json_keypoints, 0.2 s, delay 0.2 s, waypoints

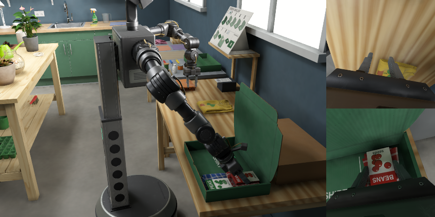R 352 -745 864, 61 -8 -79, -11 -99 1, 68. L 474 199 931, -2 -14 -99, 99 -11 0, 44. Base. Camera -238 -1686 1658, 23 88 -41, 96 -27 -2
{"right": {"points": [279.5, -736.1, 959.1, 357.3, -701.4, 863.8, 347.3, -788.9, 864.5]}, "left": {"points": [476.3, 215.8, 1050.3, 506.4, 195.9, 931.4, 442.4, 202.9, 931.4]}, "base": [0.0, 0.0, 0.000]}

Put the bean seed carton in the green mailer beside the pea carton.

{"right": {"points": [277.6, -739.2, 951.9, 355.1, -706.9, 856.5, 345.7, -789.7, 857.2]}, "base": [0.3, 0.0, 0.000]}
